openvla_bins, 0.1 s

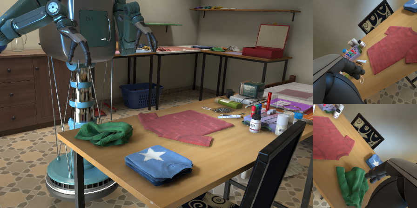R -314 -174 1196, -4 96 28, 80 20 -56, 96, tips 15 -12 123, 21 106 124, 4 106 125. L -62 -287 1525, -4 96 28, -80 -20 56, 96, tips 15 12 123, 21 -106 124, 4 -106 125. Base. Camera 440, 4 -96 -28

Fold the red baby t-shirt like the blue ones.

128 128 128 128 128 128 255 128 128 128 128 128 128 128 128 128 128 128 128 128 128 128 255 128 128 128 128 128 128 128 128 128 140 130 126
